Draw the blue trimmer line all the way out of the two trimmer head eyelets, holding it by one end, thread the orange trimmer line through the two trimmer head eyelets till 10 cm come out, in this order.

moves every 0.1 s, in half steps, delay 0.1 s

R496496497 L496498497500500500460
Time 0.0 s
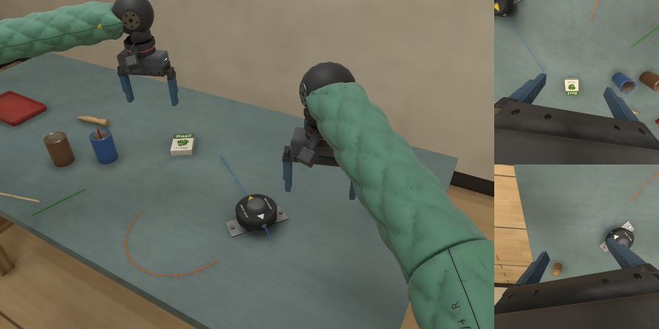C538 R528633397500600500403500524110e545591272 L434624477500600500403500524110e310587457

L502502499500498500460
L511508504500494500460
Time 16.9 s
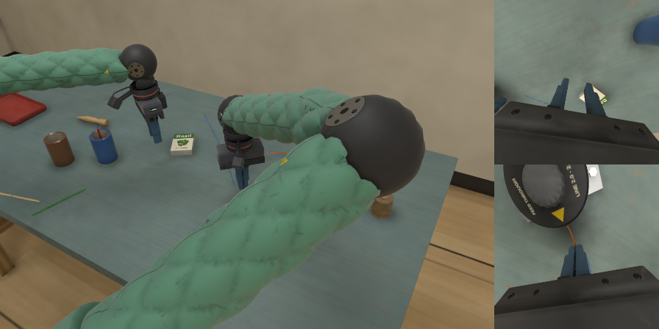C538 R488675451500600500402500480002e530568342 L429655482500600500455501590030e304601462

R502496481500498500500
R504496476500494500500
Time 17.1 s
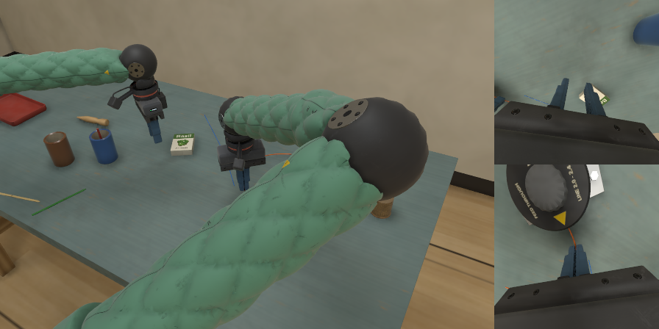C538 R489676450500600500402500480002e531568340 L429655482500600499455501590030e304601462

R505496473500492500500
R505498473500492500500
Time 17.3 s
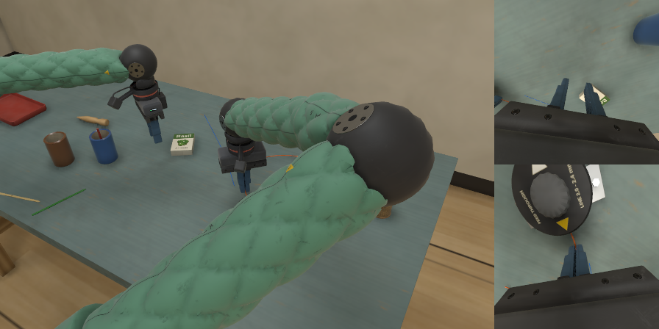C538 R489675448500600500402500478002e531568339 L429655482500600499455501590030e304601462

R502498477500494500500
R500496487500496500500
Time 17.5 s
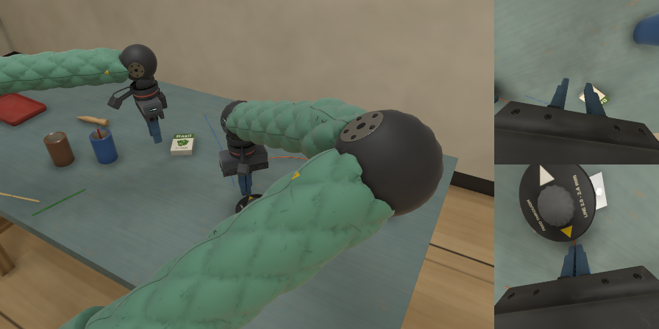C538 R490676444500600500403500474002e533570335 L429655482500600500455501590030e304601462

hold
hold
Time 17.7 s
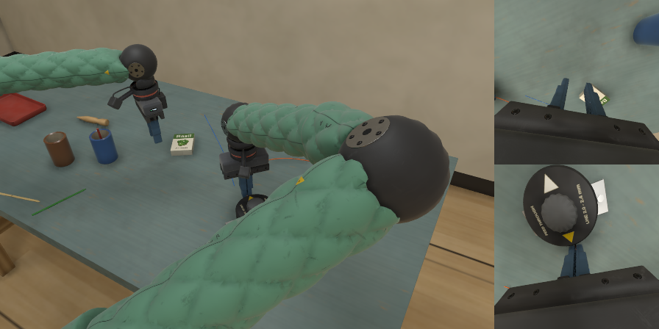C538 R490675444500600500404500473002e533570335 L429655482500600500455501590030e304601462

hold
R496498497500500500528
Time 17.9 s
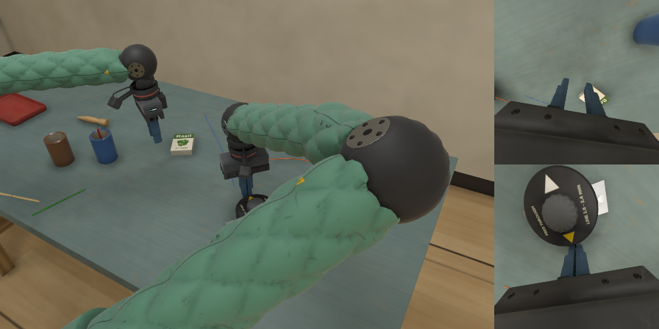C538 R490675444500600500404500473002e533570335 L429655482500600499455501590030e304601462

hold
hold
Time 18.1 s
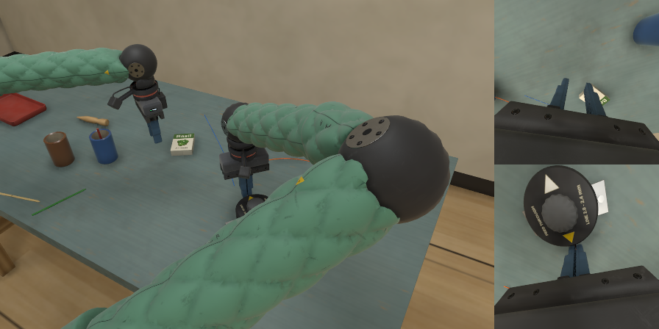C538 R490676444500600500404500473004e533570335 L429655482500600499455501590030e304601462

R497496499
hold
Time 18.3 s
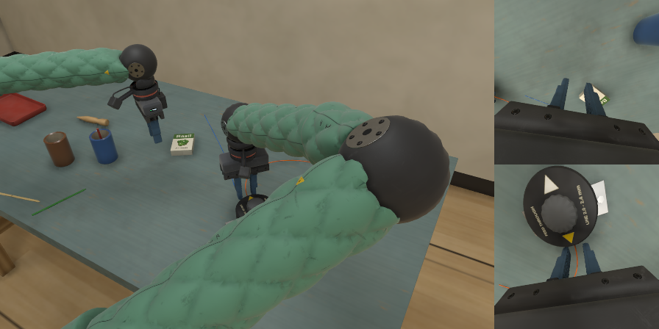C538 R490676444500600500404500473030e533570335 L429655482500600500455501590030e304601462

hold
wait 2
R498500505500508500500
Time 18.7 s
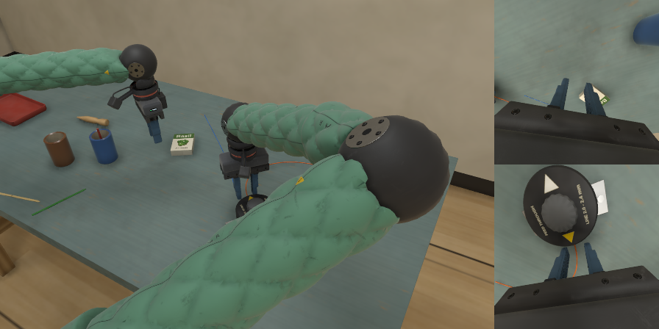C538 R490676444500600500404500473030e533570335 L429655482500600499455501590030e304601462

R497504517500518500500
R495508527500526500500
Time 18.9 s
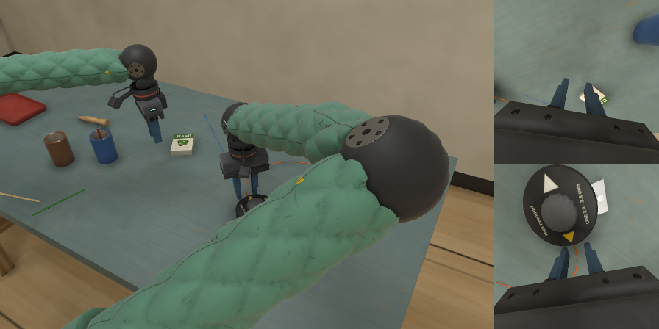C538 R490676444500600500403500475030e533570336 L429655482500600500455501590030e304601462

R496510533500530500500
R497508539500534500500
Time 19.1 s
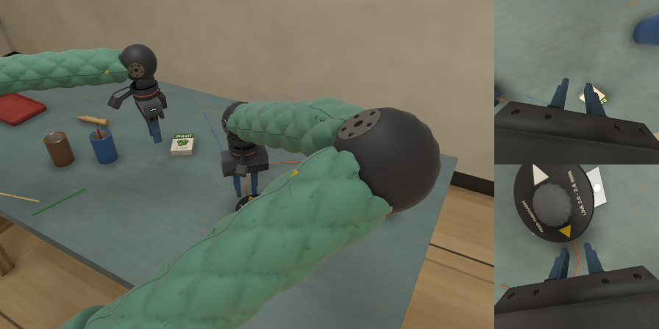C538 R490677448500600500401500487030e530568341 L429655482500600499455501590030e304601462

R497504544502536499500
R499502543502534499500
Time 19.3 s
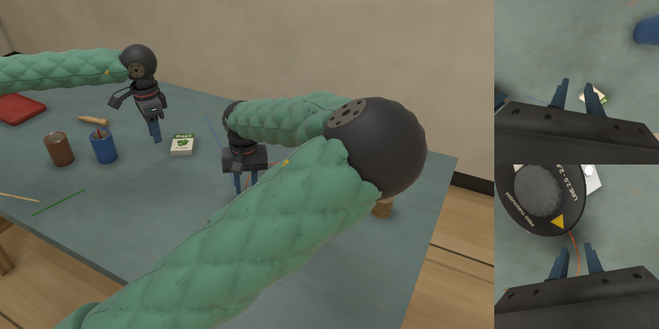C538 R490679453500600500400500501030e528567346 L429655482500600499455501590030e304601462

R501504544500534500500e489520554
R505502542500534500500e501536548
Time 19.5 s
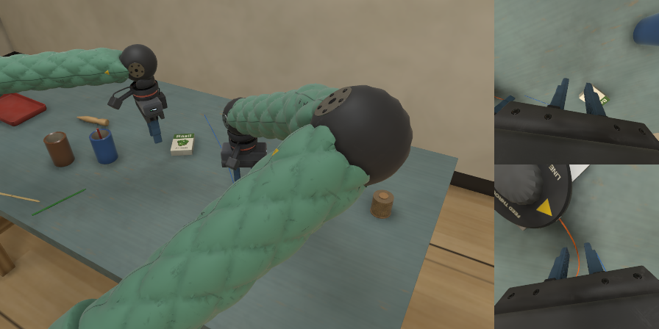C538 R490679458500600500401500514030e526568350 L429655482500600499455501590030e304601462

R509504538502532499500e498530546
R508502530502528499500
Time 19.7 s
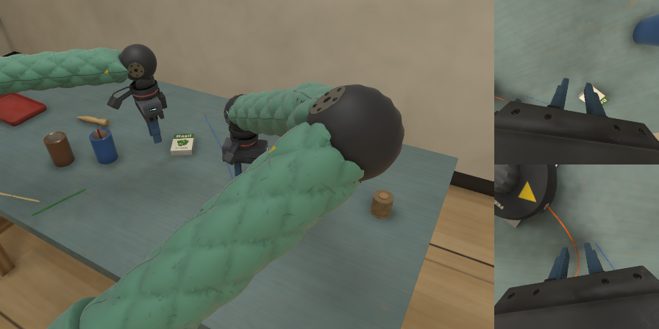C538 R491680462500600500403500526030e527570353 L429655482500600500455501590030e304601462

R502498523500520500500
R502498513500512500500
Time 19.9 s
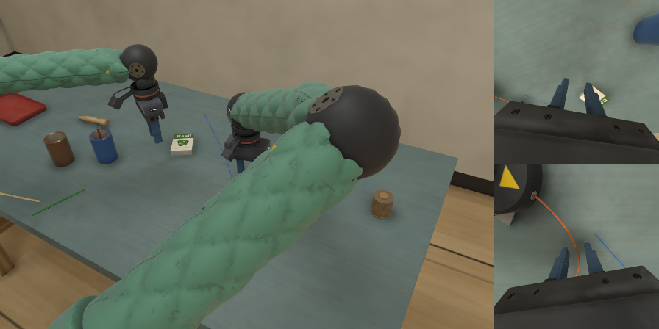C538 R492681466500600500406500535030e525570356 L430655482500600500456501590030e304601462

hold
R499496498
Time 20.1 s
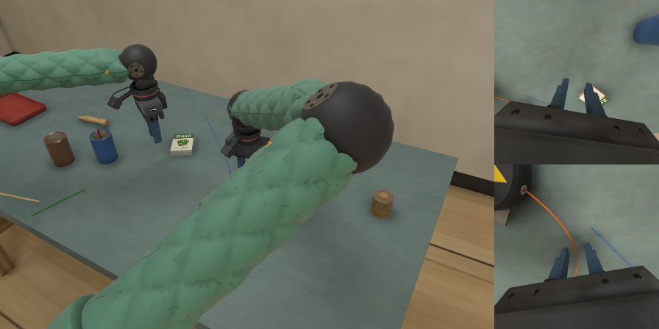C538 R492681467500600500408500539030e525570356 L429655482500600499455501590030e304601462

hold
R496496497500500500470
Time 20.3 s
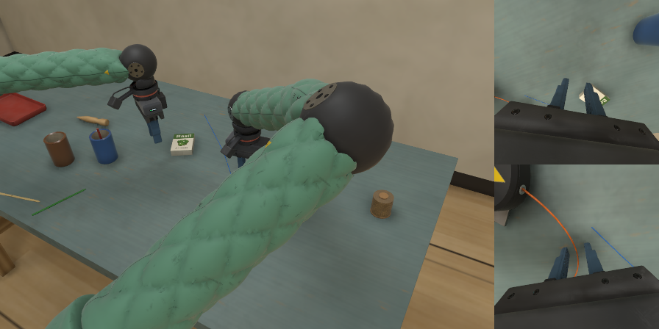C538 R492681467500600500408500539030e525570356 L429655482500600500455501590030e304601462

hold
R497496499
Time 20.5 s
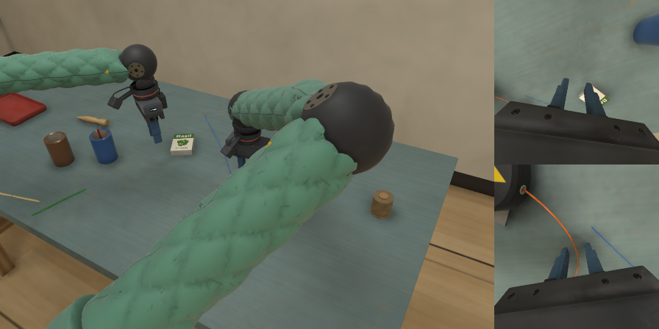C538 R492681467500600500408500539030e525570356 L430655482500600500455501590030e304601462

hold
hold
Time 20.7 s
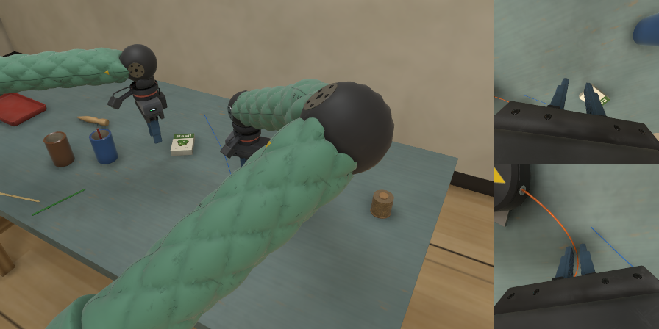C538 R492681467500600500408500539001e525570356 L429655482500600499455501590030e304601462

hold
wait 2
R496494491501492497500
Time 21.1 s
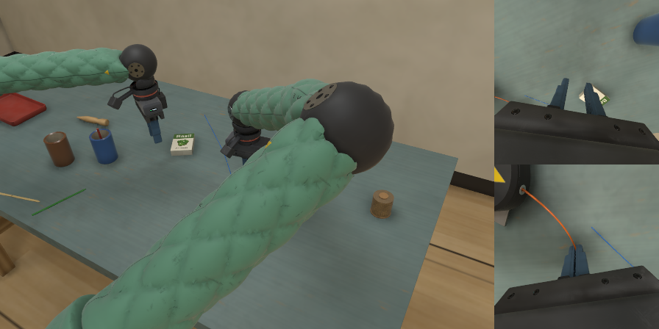C538 R492681467500600500408500539001e525570356 L429655482500600500455501590030e304601462

R493492481503484496500
R490490471504476498500
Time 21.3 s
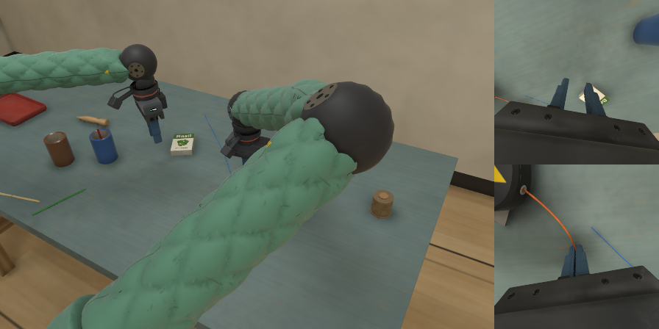C538 R492680466501600500406500535001e526570355 L429655482500600499455501590030e304601462

R489490463502472499500
R490490461502468499500
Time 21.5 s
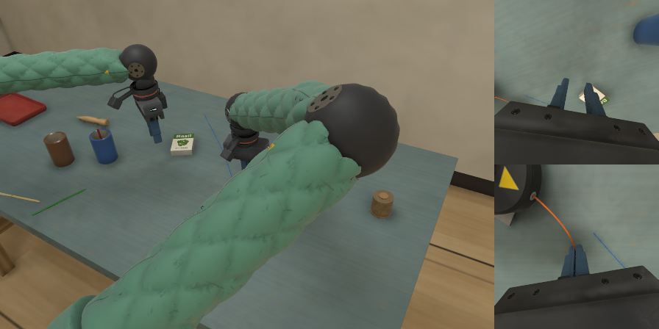C538 R491680462501600502403500526001e528570351 L429655482500600499455501590030e304601462

R491490458504468500500
R493492454504468500500
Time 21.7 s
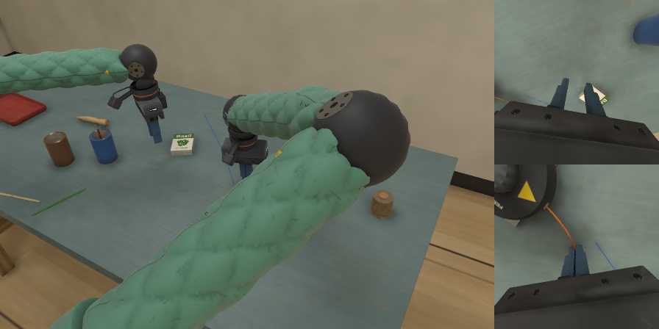C538 R490679458501600503401500514001e530571346 L429655482500600500455501590030e304601462

R497490453503468501500
R500490453502468499500
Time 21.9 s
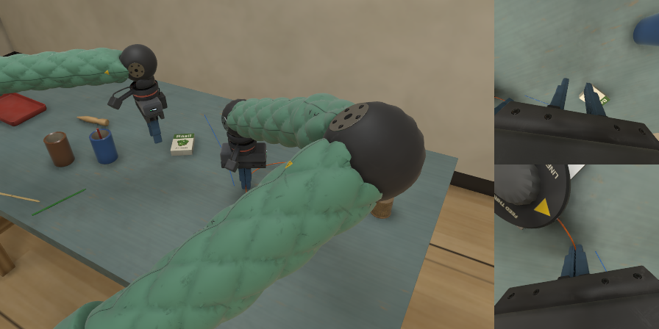C538 R490679453500600505400500502001e533572341 L429655482500600500455501590030e304601462

R500492455504470498500
R500492464503476501500
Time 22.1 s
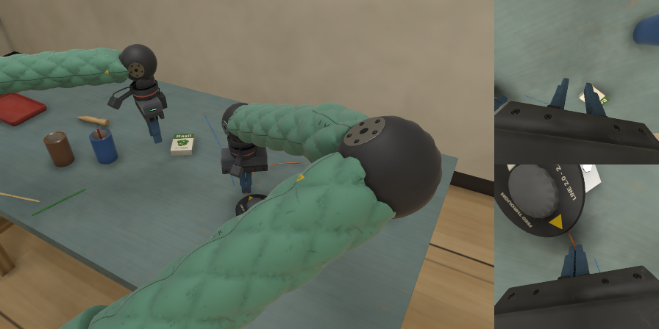C538 R490678449500600506401501490001e536574336 L429655482500600500455501590030e304601462

R500494473501482502500
R500496487
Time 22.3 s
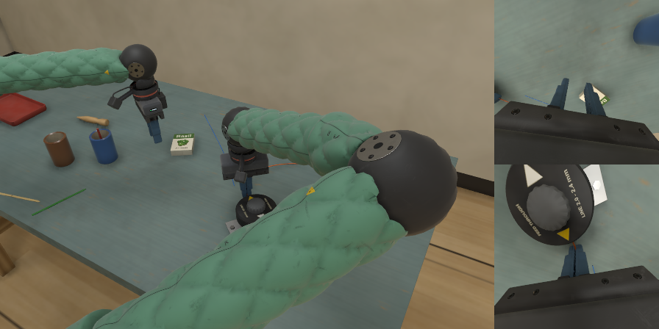C538 R490677445499600507402500481001e538576332 L429655482500600500455501590030e304601462

R497496495
hold
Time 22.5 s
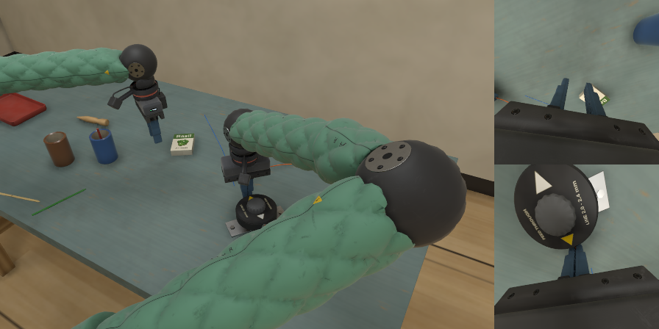C538 R491678444499600507402500479001e538576332 L429655482500600500455501590030e304601462

hold
R498496496502500499529
